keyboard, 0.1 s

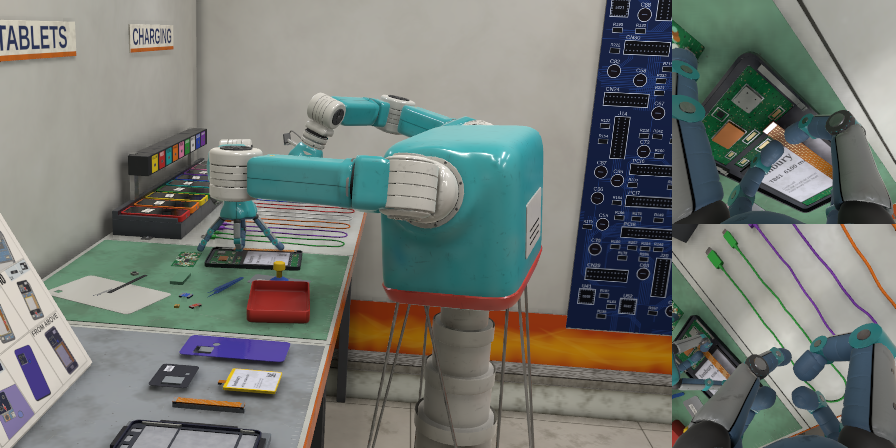R -90 388 1778, -35 94 2, 94 35 -2, 6, tips 0 0 123, 19 0 91, 0 19 91, -19 0 91. L -191 487 1619, 6 100 0, 0 0 100, 7, tips 0 10 111, 89 0 114, 0 -10 110, -89 0 115. Base. Camera 1303, 1 25 97, 100 -4 0

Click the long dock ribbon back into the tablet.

L> w3 x2
